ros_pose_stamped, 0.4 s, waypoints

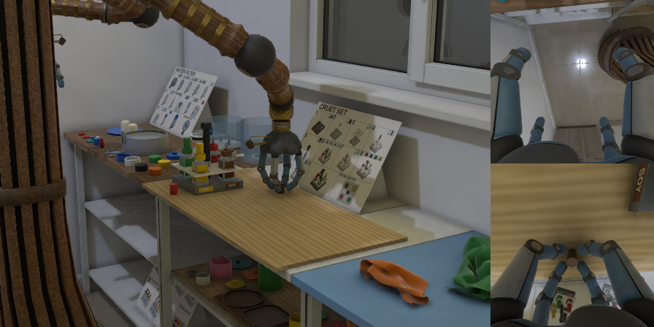R 668 -154 39, 0 0 -100, 77 64 0, 36, tips 0 -28 178, 28 0 178, 0 28 178, -28 0 178. L 111 655 309, 0 0 -100, 66 -75 0, 195, tips 0 110 179, 110 0 179, 0 -110 179, -110 0 179. Base. Camera -548 -2062 698, 48 84 -25, 87 -49 0
right_pose: {position: {x: 0.6680, y: -0.1536, z: 0.0392}, orientation: {x: 0.426, y: 0.905, z: -0.002, w: 0.001}}
right_gripper: {position: 0.0363}
right_thumb: {thumb_x: 0.0000, thumb_y: -0.0278, thumb_z: 0.1785}
right_index: {index_x: 0.0276, index_y: 0.0001, index_z: 0.1782}
right_middle: {middle_x: -0.0003, middle_y: 0.0281, middle_z: 0.1784}
right_ring: {ring_x: -0.0278, ring_y: -0.0003, ring_z: 0.1784}
left_pose: {position: {x: 0.1106, y: 0.6548, z: 0.3095}, orientation: {x: -0.936, y: -0.352, z: 0.000, w: 0.002}}
left_gripper: {position: 0.1954}
left_thumb: {thumb_x: 0.0000, thumb_y: 0.1097, thumb_z: 0.1789}
left_index: {index_x: 0.1097, index_y: 0.0000, index_z: 0.1789}
left_middle: {middle_x: 0.0000, middle_y: -0.1098, middle_z: 0.1788}
left_ring: {ring_x: -0.1098, ring_y: 0.0000, ring_z: 0.1788}
base: {forward: 0.0000, left: 0.0000, turn_left: 0.000}

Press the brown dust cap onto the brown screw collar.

right_pose: {position: {x: 0.6683, y: -0.1534, z: 0.0392}, orientation: {x: 0.426, y: 0.905, z: -0.002, w: 0.001}}
right_gripper: {position: 0.0250}
right_thumb: {thumb_x: 0.0000, thumb_y: -0.0210, thumb_z: 0.1786}
right_index: {index_x: 0.0213, index_y: 0.0000, index_z: 0.1784}
right_middle: {middle_x: -0.0003, middle_y: 0.0219, middle_z: 0.1786}
right_ring: {ring_x: -0.0205, ring_y: -0.0003, ring_z: 0.1786}
left_pose: {position: {x: 0.1108, y: 0.6547, z: 0.3095}, orientation: {x: -0.936, y: -0.352, z: 0.000, w: 0.002}}
